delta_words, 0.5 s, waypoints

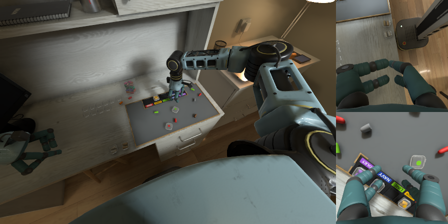R 52 508 438, 8 100 -4, -44 0 -90, 43, tips 19 -30 131, 19 29 131, -19 30 131, -19 -30 131. L -383 397 93, 42 91 9, 21 0 -98, 0, tips 1 -1 132, 19 -13 105, -19 -13 106, -19 12 105. Base. Head -22 57. Camera 561, 0 84 54, 100 0 0

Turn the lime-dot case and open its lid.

R right 2 down 2 near 41 ccw 59 tipleft 5 open 1t500500500i500500500m500500500r500500500 L right 0 tipaway 0t500500499i500500500m500500500r500500501 B500500500
